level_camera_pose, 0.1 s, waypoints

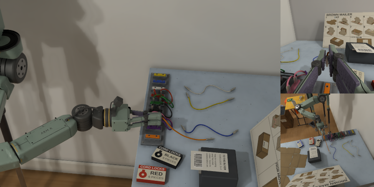R 55 901 957, 100 1 3, 3 1 -100, 7. Base. Camera 1015, 0 64 77, 100 0 0
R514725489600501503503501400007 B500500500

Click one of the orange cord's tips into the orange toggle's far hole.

R511736489600501503503500400000 B500501500
